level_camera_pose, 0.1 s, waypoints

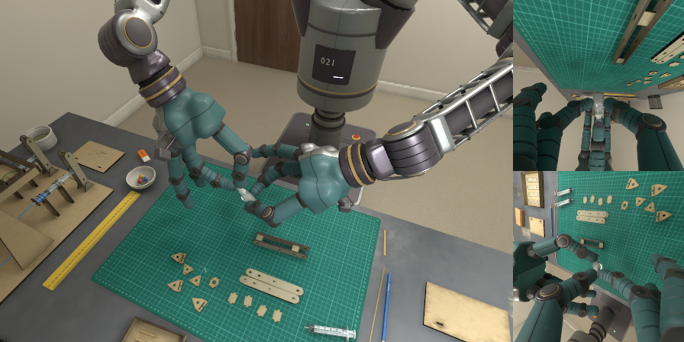R -65 519 459, 46 87 -17, -85 49 19, 0, tips 0 -17 230, 37 124 232, 0 11 233, -37 124 232. L -9 567 447, -78 60 17, -22 0 -98, 21, tips 0 26 231, 37 -125 232, 0 -23 235, -37 -124 232. Camera 1435, -1 73 69, 100 2 0
R484630365546587483415549519000t500500500i500500500m500500500r500500500 L498642362422560517478500402021t500500500i500500500m500500500r500500500

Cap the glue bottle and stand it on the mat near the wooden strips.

R484630365546587483415549519001t500528486m500456473 L499640361422560518478501402022t500501499m500499499r500499500
